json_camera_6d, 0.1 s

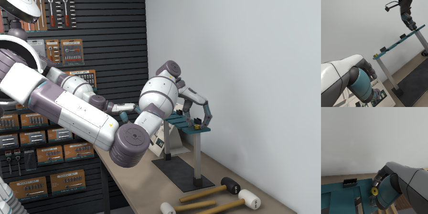R 157 71 1479, 3 98 21, 94 4 -34, 35, tips 21 31 153, 30 85 154, 6 86 154. L -114 93 1852, 59 77 23, -80 60 4, 34, tips 21 -31 153, 29 -85 154, 6 -85 154. Base. Camera 693, -4 -98 -22
{"right": {"position": [0.157, 0.071, 1.479], "rotation": [0.337, -0.212, 0.917, 0.941, 0.043, -0.336], "gripper": 0.035, "thumb": [0.021, 0.031, 0.153], "index": [0.030, 0.085, 0.154], "middle": [0.006, 0.086, 0.154]}, "left": {"position": [-0.114, 0.093, 1.852], "rotation": [0.113, 0.208, -0.972, -0.798, 0.602, 0.036], "gripper": 0.034, "thumb": [0.021, -0.031, 0.153], "index": [0.029, -0.085, 0.154], "middle": [0.006, -0.085, 0.154]}, "base": [0.000, 0.000, 0.000]}

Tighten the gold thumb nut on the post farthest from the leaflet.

{"right": {"position": [0.156, 0.071, 1.478], "rotation": [0.065, -0.214, 0.975, 0.997, -0.019, -0.070], "gripper": 0.035, "thumb": [0.021, 0.030, 0.154], "index": [0.030, 0.085, 0.154], "middle": [0.006, 0.086, 0.154]}, "left": {"position": [-0.114, 0.092, 1.852], "rotation": [0.113, 0.208, -0.972, -0.798, 0.602, 0.036], "gripper": 0.034, "thumb": [0.022, -0.031, 0.153], "index": [0.029, -0.085, 0.154], "middle": [0.006, -0.085, 0.154]}, "base": [0.000, 0.000, 0.000]}
